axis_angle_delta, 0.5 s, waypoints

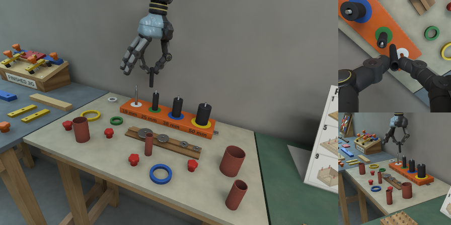R 668 -268 212, -2 4 -100, -52 85 4, 9, tips 0 -18 175, 30 100 175, 0 14 177, -30 98 175. Camera 49 -370 384, 87 2 -49, 9 -99 12

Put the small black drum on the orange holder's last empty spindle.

position: 3.9 6.7 -0.2; rotation: 0.00 0.06 -1.00 0.5; gripper: 0.0; thumb: 0.0 1.0 -0.4; index: 0.0 0.0 0.0; middle: 0.0 -1.6 -0.7; ring: 0.0 0.0 0.0
